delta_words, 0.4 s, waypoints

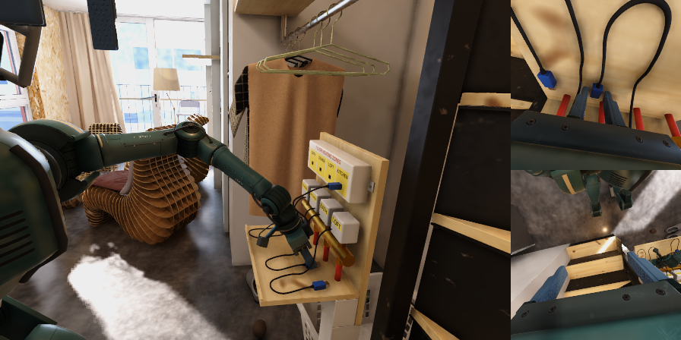R -136 -40 227, 0 100 0, -13 0 99, 110. L 161 456 652, 49 87 6, -11 0 99, 28. Base. Camera 1178, 1 29 96, 100 -3 0

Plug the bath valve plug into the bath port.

R right 0 L close 28 B500500500
